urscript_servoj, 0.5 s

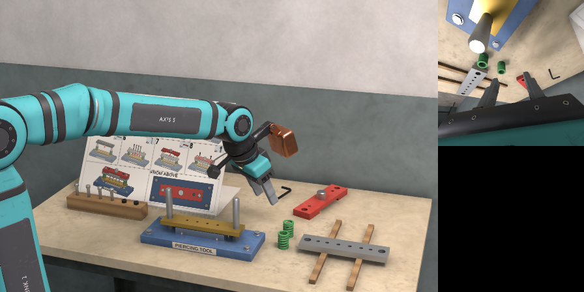R joints 27 -11 116 -4 48 10, 564 -274 110, 37 -25 -89, 57 82 0, 52. Camera -814 -769 776, 86 38 -35, 40 -92 -1
servoj([0.4754, -0.1884, 2.0318, -0.0777, 0.8395, 0.1699])
rq_move(135)

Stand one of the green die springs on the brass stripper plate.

servoj([0.7029, -0.1782, 2.1050, 0.3131, 0.7504, -0.6070])
